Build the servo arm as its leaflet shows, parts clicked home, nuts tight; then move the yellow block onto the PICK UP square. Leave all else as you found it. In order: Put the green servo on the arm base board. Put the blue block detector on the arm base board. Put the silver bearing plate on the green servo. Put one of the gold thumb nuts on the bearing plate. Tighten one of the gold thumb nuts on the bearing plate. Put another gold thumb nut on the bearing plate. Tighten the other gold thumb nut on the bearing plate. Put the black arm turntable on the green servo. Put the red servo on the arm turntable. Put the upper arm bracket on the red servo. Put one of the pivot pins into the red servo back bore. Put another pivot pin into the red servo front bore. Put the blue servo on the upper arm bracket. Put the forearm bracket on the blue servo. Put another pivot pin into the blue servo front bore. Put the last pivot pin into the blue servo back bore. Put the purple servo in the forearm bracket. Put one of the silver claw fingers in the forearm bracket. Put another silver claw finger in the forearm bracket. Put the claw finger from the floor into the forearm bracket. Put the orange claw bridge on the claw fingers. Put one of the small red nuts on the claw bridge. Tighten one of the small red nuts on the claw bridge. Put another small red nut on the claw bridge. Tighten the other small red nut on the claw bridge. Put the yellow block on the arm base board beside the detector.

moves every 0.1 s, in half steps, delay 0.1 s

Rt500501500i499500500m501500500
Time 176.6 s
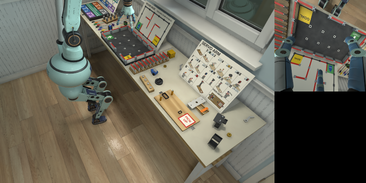C549 R483682592500600500460500592142t500418647i571541647m429541647e410590555

R500506515t500512500i490494500m510494500
R497514536500498500500
R494524562500494500500t500511500i491495500m509495500
R493530583500494500500t500507499i491495499m509495499
R492534593500494500500t500506500i491495500m509495500
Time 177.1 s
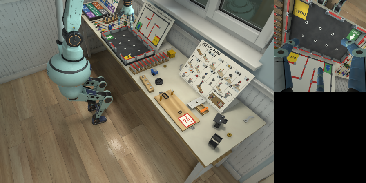C549 R482686602500600499458501591123t500431647i560535647m440535647e413591557

R493536595500494500500t500505500i491495500m509495500
R491536598502494499500t500506500i490494500m510494500
R491536598502494501500t500507500i490494500m510494500
R493536595502492501500t500508500i490494500m510494500
R493538595502492499500t500508500i490494500m510494500
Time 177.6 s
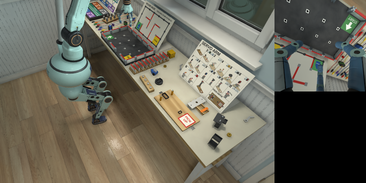C549 R480695626500600499453501589097t500439647i547527647m453527647e423598570

R491538598502494499500t500508500i490494500m510494500
R492536600502494499500t500508500i490494500m510494500
R492536600502492499500t500508500i489494500m511494500
R493536597502492499500t500511500i489494500m511494500
R493536595502494499500t500512500i495497500m505497500
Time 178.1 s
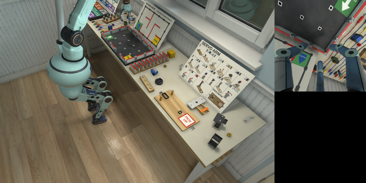C549 R477706655500600499447501585064t500453647i531518647m469518647e430609588

R493538597502494499500t500512500i495497500m505497500
R493536597502494499500t500512500
R491536598502494499500t500504499i492495498m508495498
R492534591502494501500t500514495i480489491m520488491
R494530578502494501500t500505499i494497498m506497498
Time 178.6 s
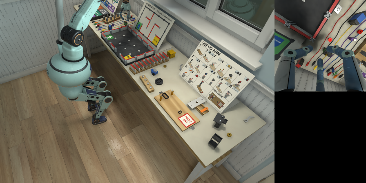C549 R474716682500600499442501581040t500468646i523513646m477513646e433628607

R496528555502496499500t500502501i505503502m495503502
R500530529
R501522510
R501510504
hold
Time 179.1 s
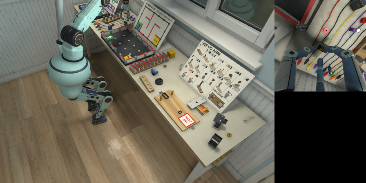C549 R473723692500600500440500580039t500472647i524514647m476514647e433643617

R500500500
hold
hold
R498514501
R496528501
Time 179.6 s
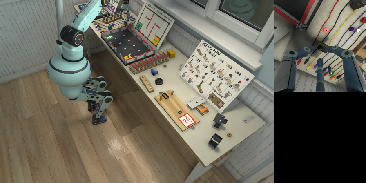C549 R473723692500600500440500580040t500472647i524514647m476514647e433643617

R496536501
R498534501
R500528500
R500520500
R500510500
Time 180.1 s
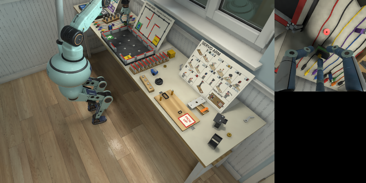C549 R473732692500600500440500580040t500472647i524514647m476514647e434646618

hold
Rt500506500i494497500m506497500
Rt500512500i489494500m511494500
Rt500512500i489494500m511494500
Rt500503499i496497498m504497498
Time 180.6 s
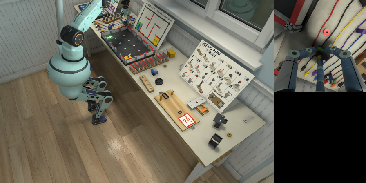C549 R473732692500600500440500580026t500479647i518511647m482511647e434646618

Rt500506497i491495495m509495495
Rt500511494i485491491m515491491
Rt500513494i484491491m517491491
hold
Rm515492492
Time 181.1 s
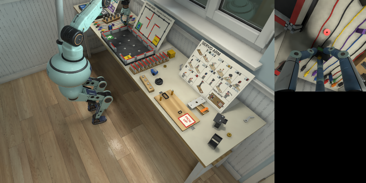C549 R473732692500600500440500580019t500482646i516509646m485508646e434646618

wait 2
R500482500
R500460500
R499442496
R498436492
R499444473
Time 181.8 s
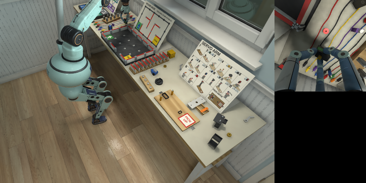C549 R473727692500600500440500580019t500482646i516509646m485508646e433643617

R499458451
R500470423500502500500
R500478407
R498482401498502501500
R498484399498504501500
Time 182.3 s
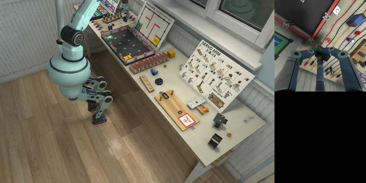C549 R473714676500600501441500581019t500482646i515509646m485508646e432624604

R500484399
R499484397
R498484401499502502500
R500484407499504502500
R501486425
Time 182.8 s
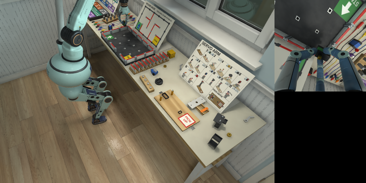C549 R473710649500600501443499582019t500482646i515509646m485508646e428607585

R499490449
R499496473
hold
hold
Ri484493492
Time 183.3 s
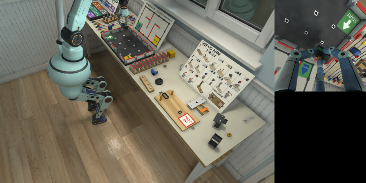C549 R473708636499600500444499583019t500482645i515509646m485508646e425601577

hold
B500499500
B501497500
B501494500
B501492500
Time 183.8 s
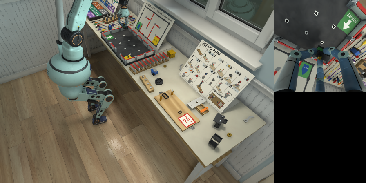C549 R473708636499600500444500583019t500483645i515509646m485508646e426601577

B502490500
B502487500
R502500499 B502485500
B503483500
Rm516493492 B503481500
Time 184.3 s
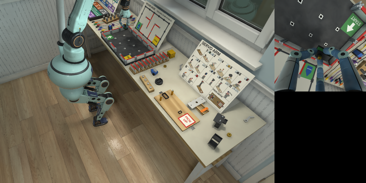C549 R476708631499600500444500583019t500483645i515509646m485508646e429601572

B504479499
B504477499
B504476500
B504474500
B505472500
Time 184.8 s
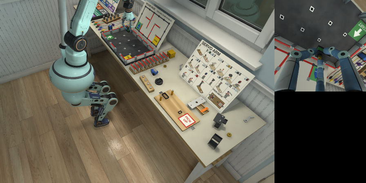C549 R483708621499600500444500583019t500483645i515509646m485509646e436601562

B505470500
B505469500
B505467499
B506465499
B506465500
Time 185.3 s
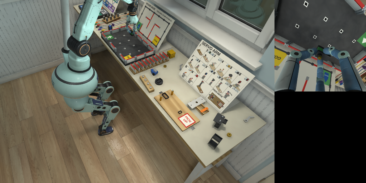C549 R492708606499600500444500583019t500483645i515509646m485509646e445601548

B506464500
B506463500
B506462500
B507461499
B507461499
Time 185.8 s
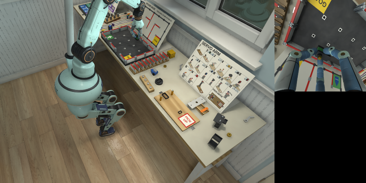C549 R503708589499600500444500583019t500483645i515509646m485509646e456601531

B507460500
B506460500
B506460500
B507460499
B507460499
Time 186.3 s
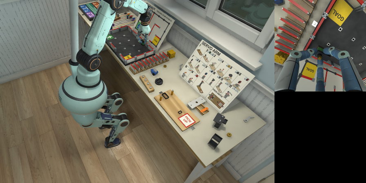C549 R515708570499600500444500583019t500483645i515509646m485509646e468601512

B507460500
B506460500
B506461500
B506462499
B507463499
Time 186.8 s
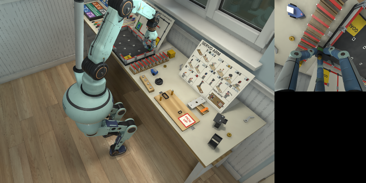C549 R527708551499600500444499583019t500483645i515509646m485509646e479601493

B507463500
B506464500
B505466500
B505467500
B505469500
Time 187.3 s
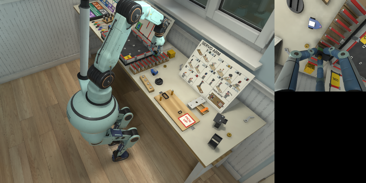C549 R537708536499600500444499583019t500483645i515509646m485509646e490601476

B505470499
B505471499
B505473500
B504475500
B504477500
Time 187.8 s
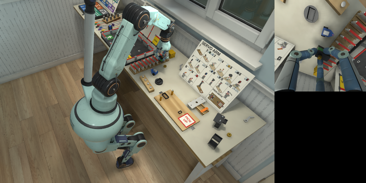C549 R546708522499600500444500583019t500483645i515509646m485509646e499601462

B504478500
B503480500
B503483500
B503485500
B502487499
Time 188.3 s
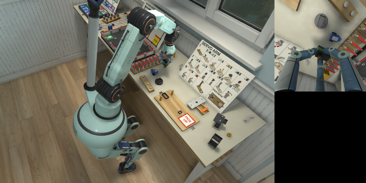C549 R553708510499600500444499583019t500483645i515509646m485509646e505601452

B501489499
B501492500
B501494500
B501496500
hold
